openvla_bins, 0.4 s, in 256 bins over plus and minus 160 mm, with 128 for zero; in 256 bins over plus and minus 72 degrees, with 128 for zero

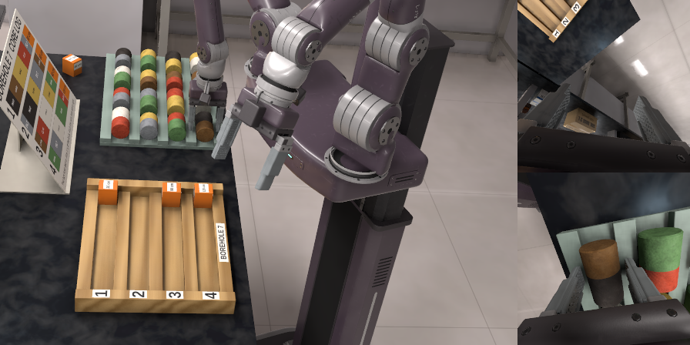R -143 -126 2189, -13 80 59, -99 -4 -16, 61. L -27 -9 1356, -39 87 29, 70 49 -53, 94. Base. Camera 2080, 13 -80 -58

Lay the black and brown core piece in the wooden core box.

128 128 128 128 128 128 89 128 128 128 128 128 128 255 128 128 128
